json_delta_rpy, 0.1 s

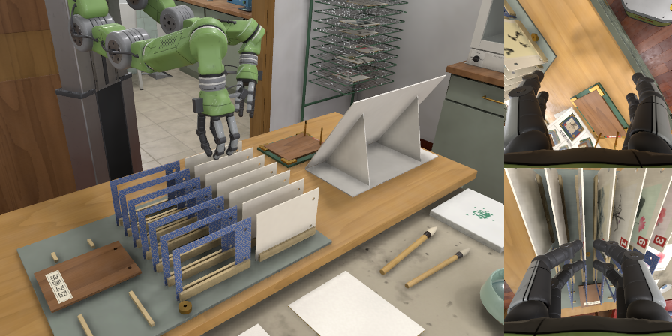R 561 -366 186, 12 -7 -99, 86 -49 13, 14, tips 18 -15 146, 18 15 147, -18 15 147, -18 -15 147. L 457 26 127, 13 -46 -88, -28 84 -47, 126, tips 18 74 147, 18 -74 147, -18 -74 147, -18 74 147. Base. Camera 979 -1184 651, -33 81 -49, 92 39 2

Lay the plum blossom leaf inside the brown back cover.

{"right": {"position": {"x": -0.1, "y": 0.2, "z": -13.1}, "rotation": {"roll": 0.1, "pitch": 0.0, "yaw": -0.2}}, "left": {"position": {"x": 7.2, "y": 9.3, "z": 3.6}, "rotation": {"roll": -0.8, "pitch": -4.9, "yaw": 2.3}}}
